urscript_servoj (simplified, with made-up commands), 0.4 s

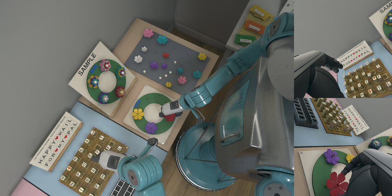R joints 11 14 -54 117 -9 -81 40, 339 -17 61, -1 0 -100, 96 29 0, 33, tips 15 13 124, 15 79 125, 6 44 70. L joints 63 56 -50 124 52 -90 55, 473 250 303, 0 0 -100, -100 0 0, 96, tips 15 12 123, 21 -106 124, 4 -106 125. Torso joints 391. Base. Camera 344 286 1092, 11 -33 -94, -97 -25 -2
right: servoj([0.1885, 0.2456, -0.9400, 2.0483, -0.1580, -1.4127, 0.6958])
right: rq_move(167)
right: set_thumb([0.015, 0.013, 0.124])
right: set_index([0.015, 0.079, 0.125])
right: set_middle([0.006, 0.044, 0.070])
left: servoj([1.0989, 0.9785, -0.8676, 2.1591, 0.8994, -1.5733, 0.9525])
left: rq_move(0)
left: set_thumb([0.015, 0.012, 0.123])
left: set_index([0.021, -0.106, 0.124])
left: set_middle([0.004, -0.106, 0.125])
set_torso([0.391])
set_base([0.000, 0.000, 0.0000])

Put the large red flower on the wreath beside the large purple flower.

right: servoj([0.1743, 0.2075, -0.9561, 2.0121, -0.2170, -1.4068, 0.7329])
right: rq_move(174)
right: set_thumb([0.015, 0.015, 0.124])
right: set_index([0.015, 0.077, 0.125])
right: set_middle([0.006, 0.044, 0.071])
left: servoj([1.0982, 0.9791, -0.8672, 2.1594, 0.8997, -1.5724, 0.9526])
